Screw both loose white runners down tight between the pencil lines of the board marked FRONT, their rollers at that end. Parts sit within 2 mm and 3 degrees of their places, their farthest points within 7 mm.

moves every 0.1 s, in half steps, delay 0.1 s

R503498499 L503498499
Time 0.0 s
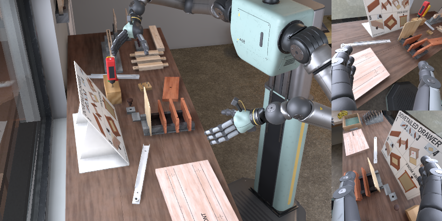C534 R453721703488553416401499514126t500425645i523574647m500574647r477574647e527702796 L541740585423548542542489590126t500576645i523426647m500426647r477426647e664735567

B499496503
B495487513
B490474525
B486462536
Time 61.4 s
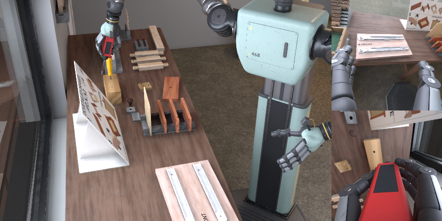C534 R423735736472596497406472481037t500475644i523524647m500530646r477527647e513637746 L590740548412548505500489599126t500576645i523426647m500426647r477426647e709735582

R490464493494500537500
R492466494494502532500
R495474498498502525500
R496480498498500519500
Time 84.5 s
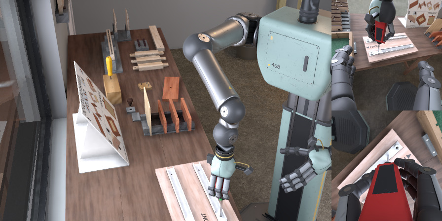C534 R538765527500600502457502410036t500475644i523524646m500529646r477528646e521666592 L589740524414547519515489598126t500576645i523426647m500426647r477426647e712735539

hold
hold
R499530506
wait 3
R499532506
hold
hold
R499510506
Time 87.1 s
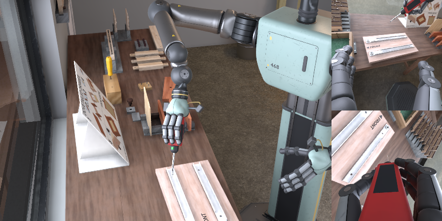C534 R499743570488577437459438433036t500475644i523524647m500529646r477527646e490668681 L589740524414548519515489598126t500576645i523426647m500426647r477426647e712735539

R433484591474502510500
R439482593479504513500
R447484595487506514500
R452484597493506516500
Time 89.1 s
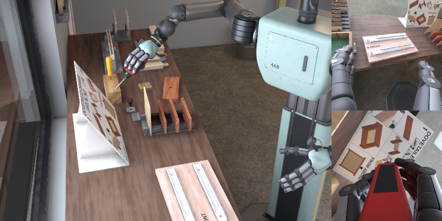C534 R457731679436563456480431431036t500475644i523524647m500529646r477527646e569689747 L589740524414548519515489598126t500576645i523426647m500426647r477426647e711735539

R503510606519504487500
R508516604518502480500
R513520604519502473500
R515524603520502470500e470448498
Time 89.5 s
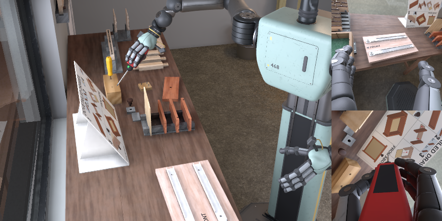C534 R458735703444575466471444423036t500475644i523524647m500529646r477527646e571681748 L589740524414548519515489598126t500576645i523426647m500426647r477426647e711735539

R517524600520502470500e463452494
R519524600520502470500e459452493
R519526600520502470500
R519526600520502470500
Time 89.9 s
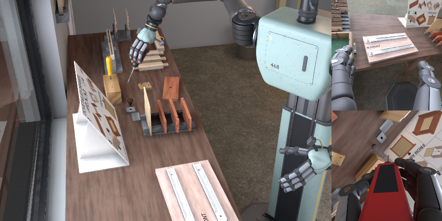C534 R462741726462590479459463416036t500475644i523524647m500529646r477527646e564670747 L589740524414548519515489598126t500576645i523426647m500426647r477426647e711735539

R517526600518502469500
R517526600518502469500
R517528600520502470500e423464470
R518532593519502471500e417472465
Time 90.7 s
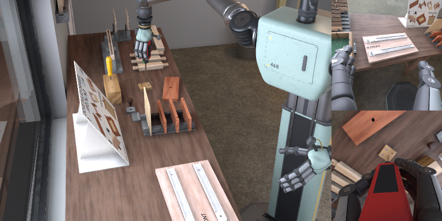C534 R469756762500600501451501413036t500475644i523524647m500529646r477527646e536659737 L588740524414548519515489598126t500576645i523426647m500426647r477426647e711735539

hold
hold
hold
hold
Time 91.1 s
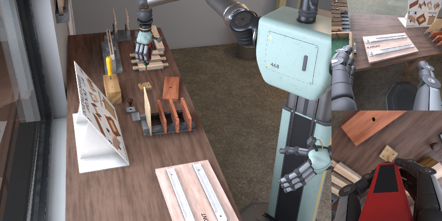C534 R469758763500600502451501413036t500475644i523524647m500529646r477527646e535660737 L589740524414548519515489598126t500576645i523426647m500426647r477426647e711735539

hold
R503496497
R504496495
hold
hold
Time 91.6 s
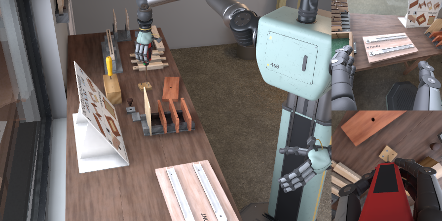C534 R469758762500600502451501413036t500475644i523524647m500529646r477527646e535660737 L588740524414548519515489598126t500576645i523426647m500426647r477426647e711735539

hold
R507504499
R514514498
R516516498
R514514498
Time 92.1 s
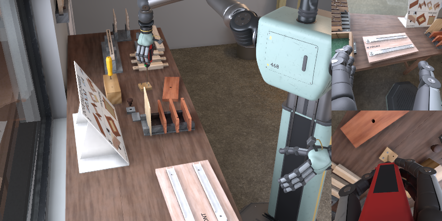C534 R471761762500600502451501413036t500475644i523524647m500529646r477527646e536661737 L588740524414548519515489598126t500576645i523426647m500426647r477426647e711735539

R510512498
R504508500
R503504499
R503504499
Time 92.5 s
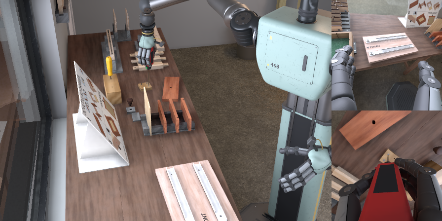C534 R472763762499600502451501413036t500475644i523524647m500529646r477527646e537662738 L589740524414548519515489598126t500576645i523426647m500426647r477426647e711735539

R503504499
R503504499
R503504499
R503504499
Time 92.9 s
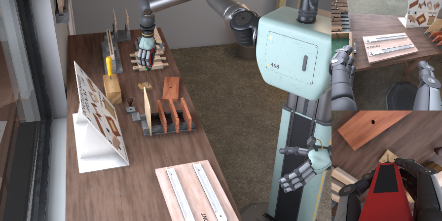C534 R472765762499600502451501413036t500475644i523524647m500529646r477527646e537662738 L589740524414548519515489598126t500576645i523426647m500426647r477426647e711735539

R502504501
R502502501
R502496501
R503488499
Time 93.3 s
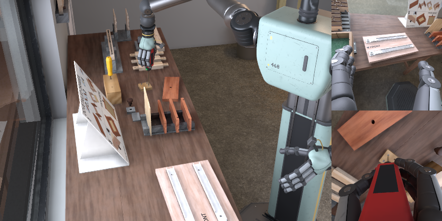C534 R472765762499600502451501413036t500475644i523524647m500529646r477527646e537663738 L589740524414548519515489598126t500576645i523426647m500426647r477426647e711735539

R503480499
R503472499
R503468499
R503468499
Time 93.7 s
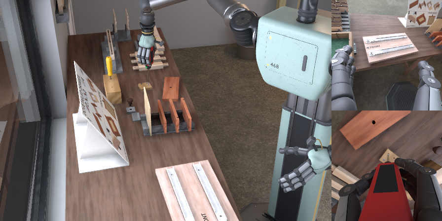C534 R472762762500600502451501413036t500475644i523524647m500529646r477527646e538661738 L588740524414548519515489598126t500576645i523426647m500426647r477426647e711735539

R503470499
R503474499
R502484501
R503492499
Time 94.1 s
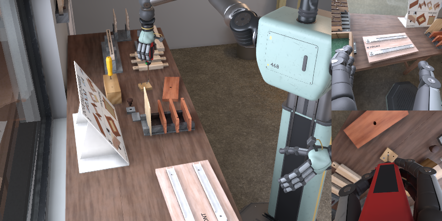C534 R472757762499600502451501413036t500475644i523524647m500529646r477527646e538659738 L589740524414548519515489598126t500576645i523426647m500426647r477426647e711735539

hold
hold
R503476499
R502456495499500502500
R500446471497500507500
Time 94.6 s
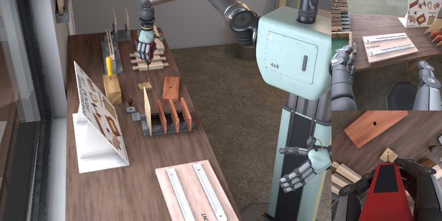C534 R472755762500600502451501413036t500475644i523524647m500529646r477527646e539658738 L588740524414548519515489598126t500576645i523426647m500426647r477426647e711735539

R497448442492498512500
R495454419488498517500e550478511
R493462407487498520500e553486513
R493466403487498520500
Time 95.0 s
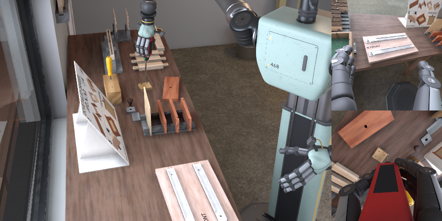C534 R470745751491600497452493413036t500475644i523524647m500529646r477527646e547653740 L589740524414548519515489598126t500576645i523426647m500426647r477426647e711735539

R491466402487498520500
R491466402485496519500e542528519
R493466403485496519500e536538518
R494468405487498520500e531534514
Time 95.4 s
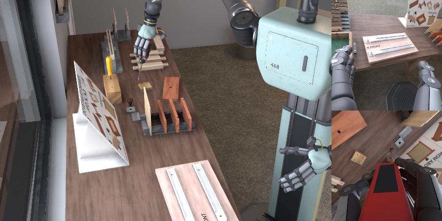C534 R467739729477596487456477413036t500475644i523524647m500529646r477527646e557656743 L589740524414548519515489598126t500576645i523426647m500426647r477426647e711735539

R492468405487498520500
R491466402486498522500
R492466405487498520500i500480493
R491466402485496519500
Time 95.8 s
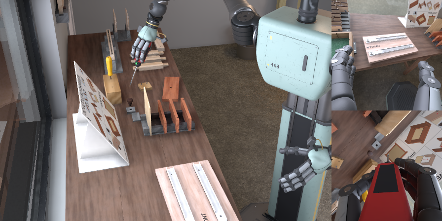C534 R465732708462590477462463416036t500475644i523524647m500529646r477527646e563662745 L589740524414548519515489598126t500576645i523426647m500426647r477426647e711735539

R491468402485496519500
R491468402486496522500
R492468405487498520500
R492470409487498518500
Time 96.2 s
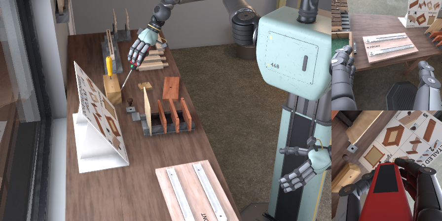C534 R462726687450580468470449419036t500475644i523524647m500529646r477527646e563668746 L589740524414548519515489598126t500576645i523426647m500426647r477426647e711735539

R494472416487498518500e480530500
R496478435489498515500e483526499
R497484457493498510500
R501490478
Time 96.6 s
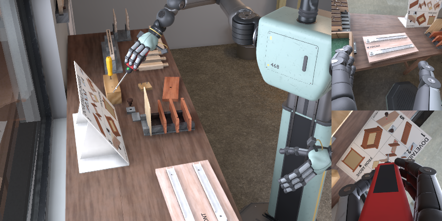C534 R459720669440570461478439424036t500475644i523524647m500529646r477527646e559673746 L589740524414548519515489598126t500576645i523426647m500426647r477426647e711735539

hold
R504496502
hold
B501501500
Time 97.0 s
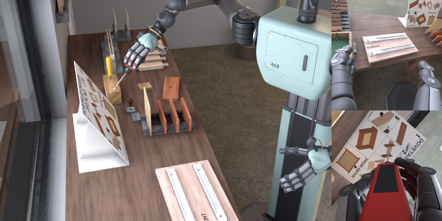C534 R459719666439568459480437425036t500475644i523524647m500529646r477527646e558673746 L589740524414548519515489598126t500576645i523426647m500426647r477426647e711735539

B504509496
B511522490
B518534484
B523541482
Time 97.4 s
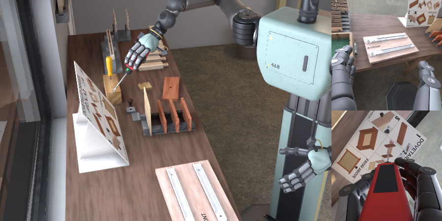C534 R460720666439568460479437425036t500475644i523524647m500529646r477527646e561673743 L588740522414548520517489598126t500576645i523426647m500426647r477426647e712735534

B522541482
B518533485
B510519491
hold
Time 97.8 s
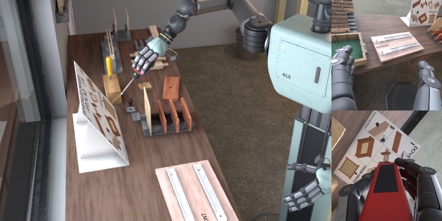C534 R469718653437568464475438425036t500475644i523524647m500529646r477527646e572673728 L589741502415547525522488597126t500576645i523426647m500426647r477426647e712735512

hold
hold
hold
hold
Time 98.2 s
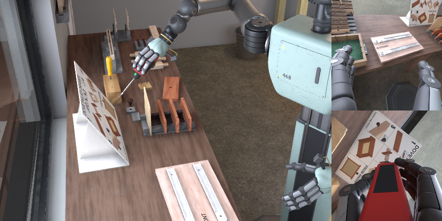C534 R469719655437568464475437426036t500475644i523524647m500529646r477527646e573673727 L588740504416548525522489597126t500576645i523426647m500426647r477426647e712735510

R504494491
hold
hold
hold
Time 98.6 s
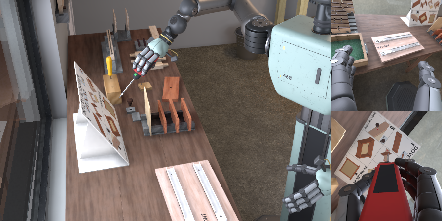C534 R469719654437568464475438426036t500475644i523524647m500529646r477527646e573673727 L588741502416548525522488597126t500576645i523426647m500426647r477426647e712735510

hold
R503500477499498497500
R505504450496496494500
R504508423494494493500
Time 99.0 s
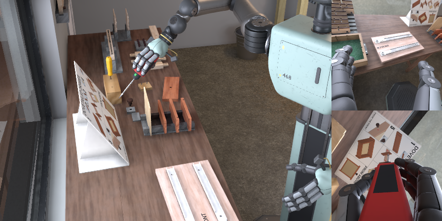C534 R469719653437569463475437426036t500475644i523524647m500529646r477527646e571673726 L588740503416548525522489597126t500576645i523426647m500426647r477426647e712735510

R503512405493492490500
R503514394491490490500
R502514392490490489500e410512471
R504514392490490489500
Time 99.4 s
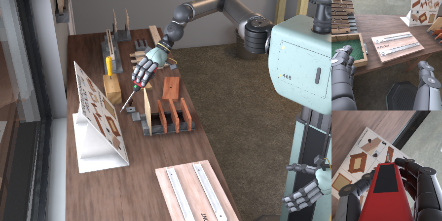C534 R469723633444570456475435428036t500475644i523524647m500529646r477527646e556673723 L588740503416548525522489597126t500576645i523426647m500426647r477426647e712735510

R505512391490490487500
R505514391492490488500
R505512391491488490500
R505514391490490489500
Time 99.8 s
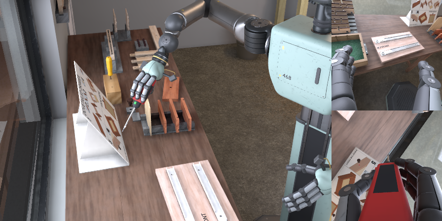C534 R469726609454572448474433431036t500475644i523524647m500529646r477527646e536675713 L588740503416548525522489597126t500576645i523426647m500426647r477426647e712735510

R505514391490490489500
R505512391490490489500
R503512394491490490500
R503514394491490490500
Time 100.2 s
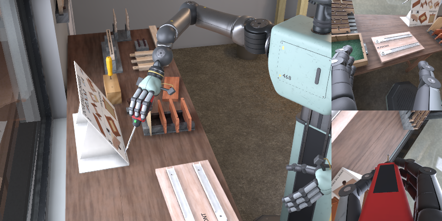C534 R469730585465571439474430434036t500475644i523524647m500529646r477527646e519678699 L588740503416548525522489597126t500576645i523426647m500426647r477426647e712735510

R505512391490490489500
R511514391494490489500e446510415
R517516394499490488500
R528514398508492488500
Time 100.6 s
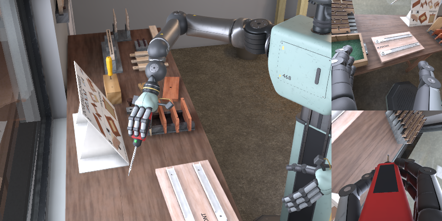C534 R470734561476570433472429435036t500475644i523524647m500529646r477527646e506681682 L588740503416548525522489597126t500576645i523426647m500426647r477426647e712735510

R545518404518492488500
R559516417526492490500
R566518435535494491500
R568516450539496491500
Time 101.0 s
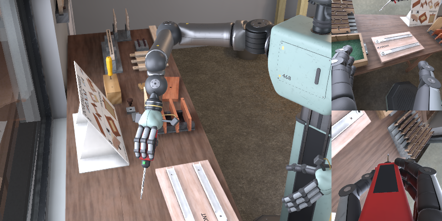C534 R478739540487579441471439426036t500475644i523524647m500529646r477527646e497682657 L588740503416548525522489597126t500576645i523426647m500426647r477426647e712735510

R569514458538496493500e499466366 Le499498497
R567514467538496493500e510450375
R567514467540496494500e523444366
R567514467540496494500e537442363
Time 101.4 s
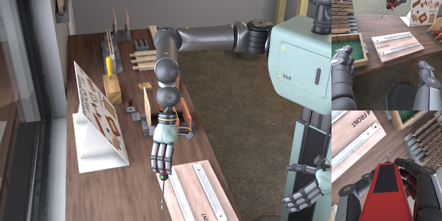C534 R493743530493593465470464411036t500475644i523524647m500529646r477527646e496675629 L588741503416548525522489597126t500576645i523426647m500426647r477426647e712735510

R566516466537496495500e551444367
R564522469537496495500e565452369
R556524472533498495500e571466380
R535530485519498497500e549484424
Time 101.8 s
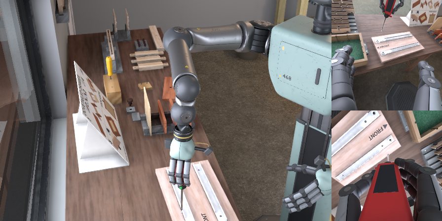C534 R507748523498600493472493404036t500475644i523524647m500529646r477527646e507663600 L588741503416548525522489597126t500576645i523426647m500426647r477426647e712735510

R514536498507498499500e525498463
R499524506
hold
hold
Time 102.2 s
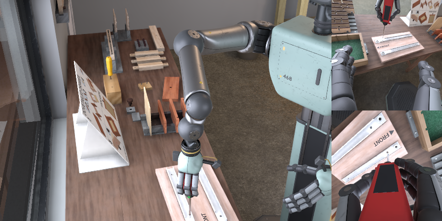C534 R511755521499600502473502404036t500475644i523524647m500529646r477527646e513662590 L588741503416548525522489597126t500576645i523426647m500426647r477426647e712735510

hold
hold
hold
R500498504
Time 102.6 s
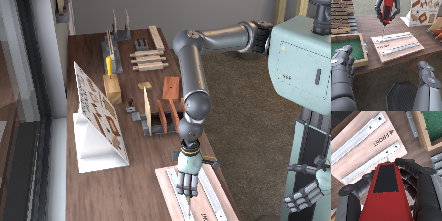C534 R511755521499600502473502404036t500475644i523524647m500529646r477527646e513662590 L589741502416548525522489597126t500576645i523426647m500426647r477426647e712735510

R499498506
hold
hold
hold
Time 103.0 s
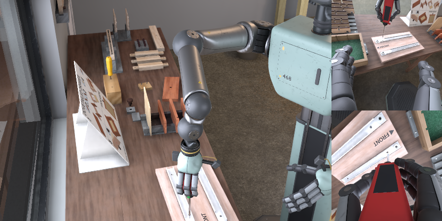C534 R511755521499600502473502404036t500475644i523524647m500529646r477527646e513662591 L588740503416548525522489597126t500576645i523426647m500426647r477426647e712735510

R504504506
R508514508e502502496
R506520507e505496494
R503516503e505498494
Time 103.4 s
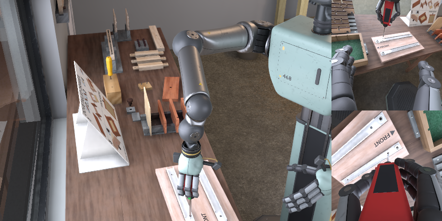C534 R512757522500600502473502404036t500475644i523524647m500529646r477527646e513662591 L588740503416548525522489597126t500576645i523426647m500426647r477426647e712735510

Re502504496
R501500503
hold
hold
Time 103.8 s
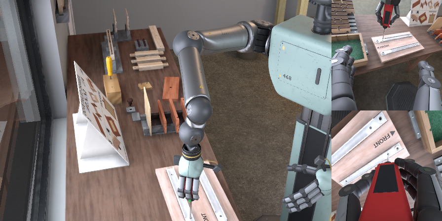C534 R512760522499600502473502404036t500475644i523524647m500529646r477527646e513662590 L588740503416548525522489597126t500576645i523426647m500426647r477426647e712735510

R500498504
R500502504
R500504504
R501504503
R501504503
